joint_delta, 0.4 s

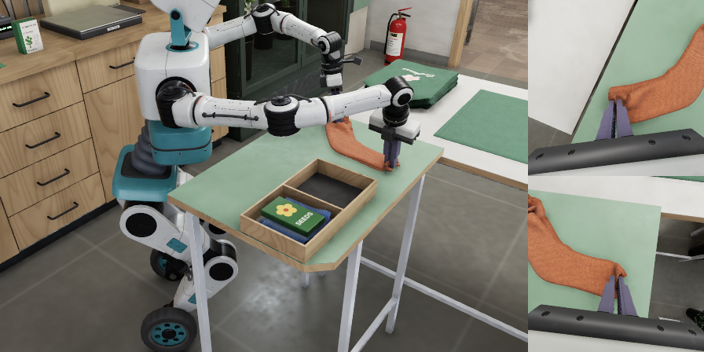R joints 96 32 -89 42 -78 87 -36, 653 -291 18, 13 24 -96, 73 -68 -7, 7. L joints 107 9 -104 69 -75 76 -132, 565 -1 17, 16 -11 -98, -18 -98 8, 5. Torso joints 215. Base. Camera 166 -1485 777, 8 83 -55, 99 -10 -1

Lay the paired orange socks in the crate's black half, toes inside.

R501497500494502505509498 L499498502496504502498501 B500500500
